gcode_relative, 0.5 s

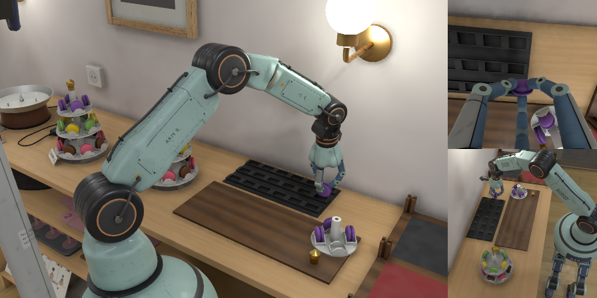R -249 -595 928, 1 -14 -99, -91 42 -7, 22, tips 0 -19 146, 16 9 147, -17 10 146. Base. Camera -681 469 1656, 53 -70 -48, -80 -59 -1

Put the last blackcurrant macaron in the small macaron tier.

G91 G1 X-60.3 Y82.2 Z43.4 A0.8 B-0.2 C13.3 S7.1
